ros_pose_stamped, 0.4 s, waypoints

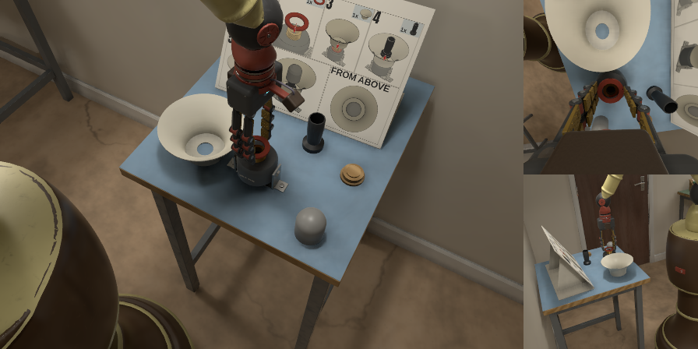R 364 -392 113, 0 0 -100, 89 -46 0, 54. Camera -170 -491 795, 56 9 -83, 17 -99 1
pose: {position: {x: 0.3641, y: -0.3923, z: 0.1135}, orientation: {x: 0.856, y: 0.517, z: 0.000, w: 0.002}}
gripper: {position: 0.0537}

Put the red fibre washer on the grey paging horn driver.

pose: {position: {x: 0.3631, y: -0.3947, z: 0.1032}, orientation: {x: 0.856, y: 0.517, z: 0.001, w: 0.003}}
gripper: {position: 0.0471}
